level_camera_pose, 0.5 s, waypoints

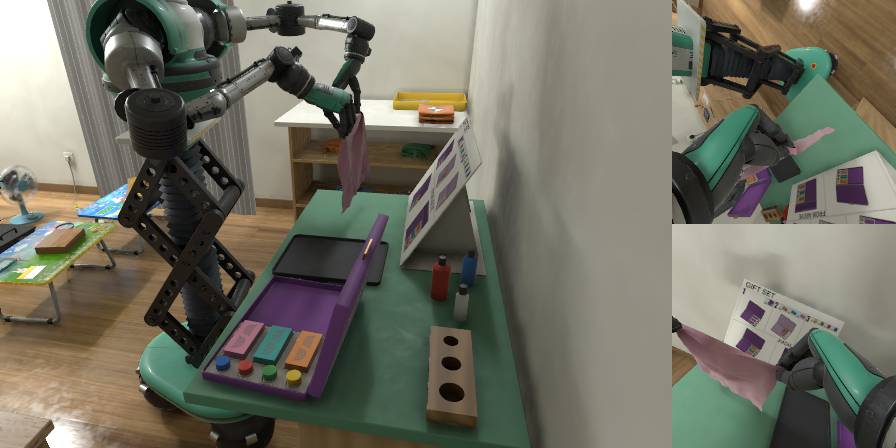R 13 281 1088, 22 93 30, 97 -17 -19, 0, tips 13 40 125, 20 49 125, 4 48 126, -13 47 122, -28 49 109. L 51 284 1295, 37 82 -43, 89 -45 -9, 0, tips 9 -43 124, 20 -47 125, 4 -53 127, -13 -47 122, -27 -49 110. Base. Camera 1358, -1 45 90, 100 2 0
R503570522522593530597483481000t500500500i500500500m500500500r500500500l500500500 L513571574537582457589455491000t500500500i500500500m500500500r500500500l500500500 B500500500

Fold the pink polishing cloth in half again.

Rt504519493i499489496m501494497 Lt508483494i499508497m501509496
